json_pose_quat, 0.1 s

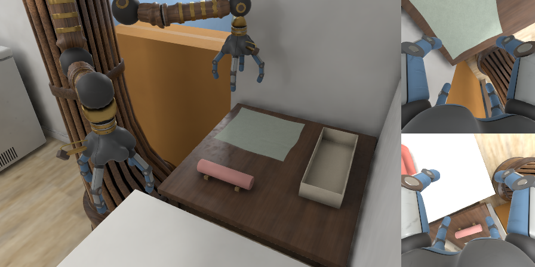R 430 -585 1003, -1 0 -100, -13 99 0, 162, tips 0 -93 179, 89 0 179, 0 89 179, -89 0 179. L 577 79 1034, 0 1 -100, 10 -100 -1, 162, tips 0 93 179, 88 0 179, 0 -88 179, -88 0 179. Base. Camera 895 -1087 1611, -32 75 -58, 93 36 -4
{"right": {"position": [0.430, -0.585, 1.003], "rotation": [0.004, 0.063, -0.998, -0.001], "gripper": 0.162, "thumb": [0.000, -0.093, 0.179], "index": [0.089, 0.000, 0.179], "middle": [0.000, 0.089, 0.179], "ring": [-0.089, 0.000, 0.179]}, "left": {"position": [0.577, 0.079, 1.034], "rotation": [0.003, -0.999, -0.049, 0.000], "gripper": 0.162, "thumb": [0.000, 0.093, 0.179], "index": [0.088, 0.000, 0.179], "middle": [0.000, -0.088, 0.179], "ring": [-0.088, 0.000, 0.179]}, "base": [0.000, 0.000, 0.000]}

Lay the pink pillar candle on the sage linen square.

{"right": {"position": [0.460, -0.546, 0.996], "rotation": [0.000, 0.098, -0.995, -0.002], "gripper": 0.147, "thumb": [0.000, -0.086, 0.179], "index": [0.078, 0.000, 0.179], "middle": [0.000, 0.078, 0.179], "ring": [-0.078, 0.000, 0.179]}, "left": {"position": [0.573, 0.090, 1.017], "rotation": [-0.001, -0.997, -0.083, 0.000], "gripper": 0.146, "thumb": [0.000, 0.086, 0.179], "index": [0.077, 0.000, 0.179], "middle": [0.000, -0.077, 0.179], "ring": [-0.077, 0.000, 0.179]}}
